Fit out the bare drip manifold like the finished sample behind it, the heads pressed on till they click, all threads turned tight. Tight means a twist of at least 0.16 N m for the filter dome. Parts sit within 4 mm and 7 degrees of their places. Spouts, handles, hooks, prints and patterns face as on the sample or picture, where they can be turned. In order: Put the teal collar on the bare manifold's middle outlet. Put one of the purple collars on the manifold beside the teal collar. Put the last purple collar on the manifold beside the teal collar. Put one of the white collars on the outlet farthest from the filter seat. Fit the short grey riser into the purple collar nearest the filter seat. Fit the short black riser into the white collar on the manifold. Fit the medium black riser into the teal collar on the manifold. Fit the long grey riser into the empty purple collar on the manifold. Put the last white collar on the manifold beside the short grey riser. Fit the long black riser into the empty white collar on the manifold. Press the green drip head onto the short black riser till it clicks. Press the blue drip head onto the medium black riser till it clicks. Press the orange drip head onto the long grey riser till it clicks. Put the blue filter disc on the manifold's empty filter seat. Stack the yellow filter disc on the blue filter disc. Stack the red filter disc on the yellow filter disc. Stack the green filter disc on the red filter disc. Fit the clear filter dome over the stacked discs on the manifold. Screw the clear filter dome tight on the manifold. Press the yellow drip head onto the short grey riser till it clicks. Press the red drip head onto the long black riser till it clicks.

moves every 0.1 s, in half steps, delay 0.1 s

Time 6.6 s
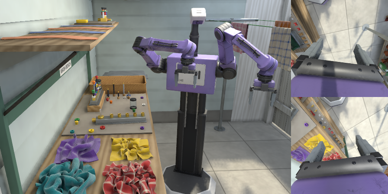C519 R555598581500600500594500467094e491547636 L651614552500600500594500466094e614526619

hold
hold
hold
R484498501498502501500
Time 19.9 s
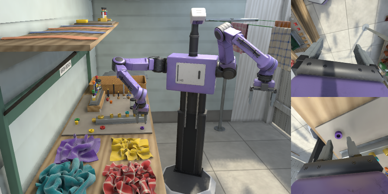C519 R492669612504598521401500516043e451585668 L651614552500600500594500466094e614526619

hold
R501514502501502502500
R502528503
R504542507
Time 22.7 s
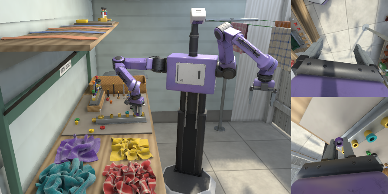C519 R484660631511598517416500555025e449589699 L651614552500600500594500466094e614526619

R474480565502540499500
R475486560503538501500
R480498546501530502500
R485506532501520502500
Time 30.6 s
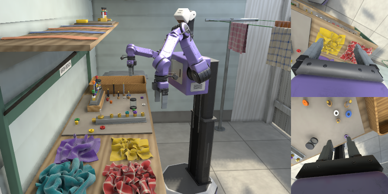C519 R470631759500600500524500597043e536595808 L518614552500600500528500404094e550526622

R555608507
R554610505
R554610505
R552610506
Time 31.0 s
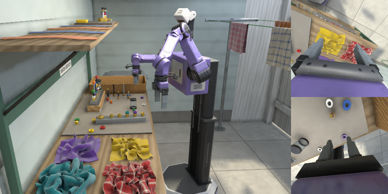C519 R480651761501600500524500597043e549602809 L518614552500600500528500404094e550526622

R549606506
R543598503
R531578504
R520556501
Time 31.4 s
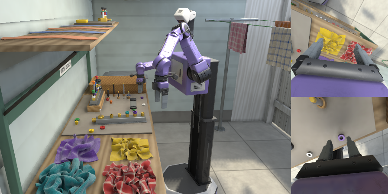C519 R488669762501600500524500597043e558606808 L518614552500600500528500404094e550526622

R508530502
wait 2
R500502500
hold
R500504500
R503516501501500502500
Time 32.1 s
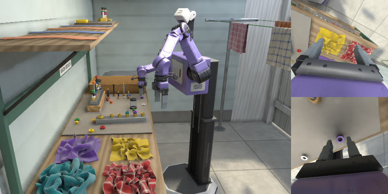C519 R489673762500600500524500597043e559606807 L518614552500600500528500404094e550526622

R504532502
R504542502
R501540502
R500526500
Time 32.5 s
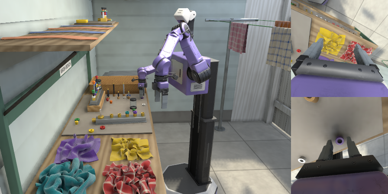C519 R490678762500600500524500597043e558607807 L518614552500600500528500404094e550526622

hold
hold
hold
R500502500500500500460
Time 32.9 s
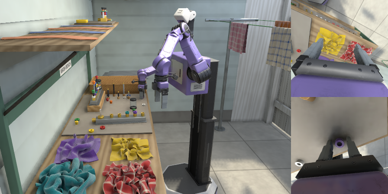C519 R490680762500600500524500597043e558607807 L518614552500600500528500404094e550526622

R500502500500500500460
R500502500500500500462
hold
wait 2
R499484498
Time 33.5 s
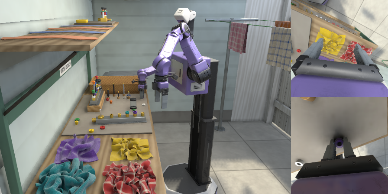C519 R490680762500600500524500597026e558607807 L518614552500600500528500404094e550526622

R498464494
R492440474
R486426449500500500500
R476426423
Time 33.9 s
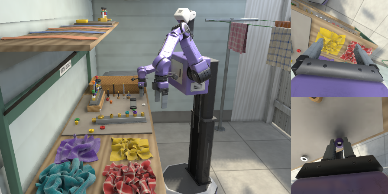C519 R489670758499600500524500597026e556606808 L518614552500600500528500404094e550526622

R468436404
R464450390
R463460385
R462468384
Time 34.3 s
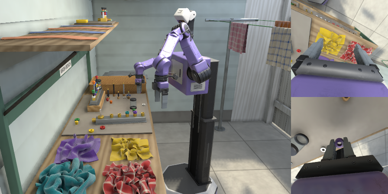C519 R482660739500600501524499597026e531597807 L518614552500600500528500404094e550526622

R461474382
R461480379e362398414
R461486375e377424401
R461490375e394448393
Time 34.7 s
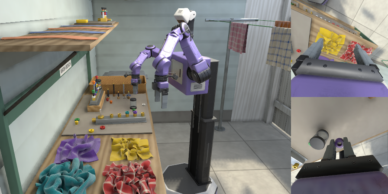C519 R476655717500600502524498597026e504577792 L518614552500600500528500404094e550526622

R461492375e409464390
R459494376
R460498373
R460500373
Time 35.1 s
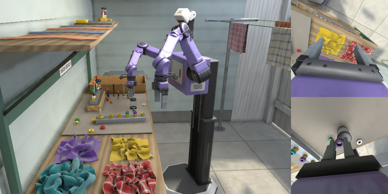C519 R468653694500600501524499597026e488571770 L518614552500600500528500404094e550526622

R460502373
R459504376
R459506376
R459510376
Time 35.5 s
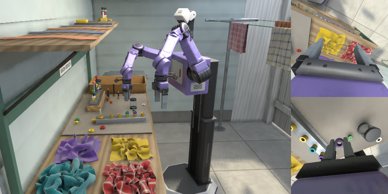C519 R462654671500600501524499597026e480572748 L518614552500600500528500404094e550526622

R458512377
R459516383
R463518393
R471522416
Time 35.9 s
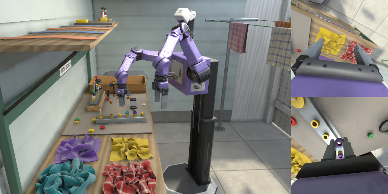C519 R455656649500600501524499597026e480577725 L518614552500600500528500404094e550526622

R480522444
R487518473
hold
hold
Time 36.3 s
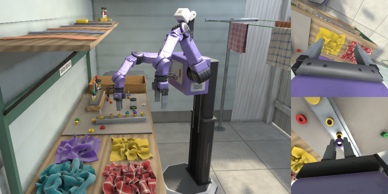C519 R452658641500600500524500597026e481581717 L518614552500600500528500404094e550526622

hold
hold
hold
hold
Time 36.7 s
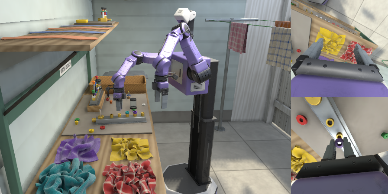C519 R452659641500600500524500597026e481581717 L518614552500600500528500404094e550526622

R499502503
hold
hold
hold
R500520500
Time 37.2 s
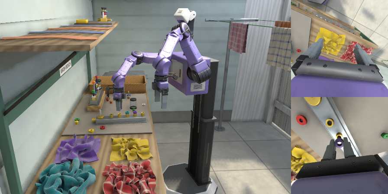C519 R452659642500600500524500597026e481581717 L518614552500600500528500404094e550526622

R500536500
R500544500499500498500
R497536499
R500524500
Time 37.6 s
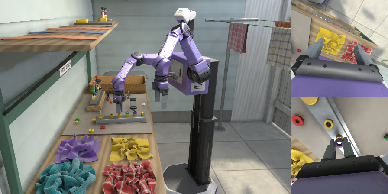C519 R452665642500600500524500597026e481585716 L518614552500600500528500404094e550526622

hold
hold
R500504500500500500510
hold
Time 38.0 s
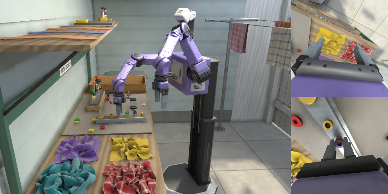C519 R452666642500600500524500597026e481585716 L518614552500600500528500404094e550526622

hold
hold
R500498500
R500482500
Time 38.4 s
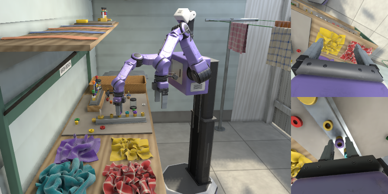C519 R452666642500600500524500597036e481586716 L518614552500600500528500404094e550526622

R503464505
R515448531501498497500
R532442560498496494500
R548450588499494491500
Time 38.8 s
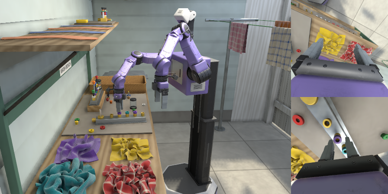C519 R454658646501600500523500597036e480579723 L518614552500600500528500404094e550526622

R558462606499494491507
R563474614499492491500
R564482616499492491500
R566490615500492488500
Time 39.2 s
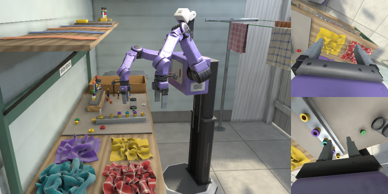C519 R465651666506600498519501598043e480573746 L518614552500600500528500404094e550526622

R566496615500492488500
R566502615500492488500
R565508617501492490500
R564516616501492490500
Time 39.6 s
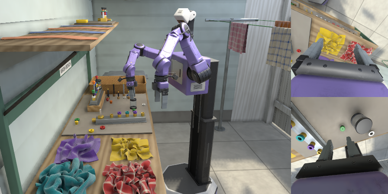C519 R477651687512599497514501599043e486573768 L518614552500600500528500404094e550526622

R563526614501492490500
R563540610501494490500
R559554605501494490500
R551570589502494492500
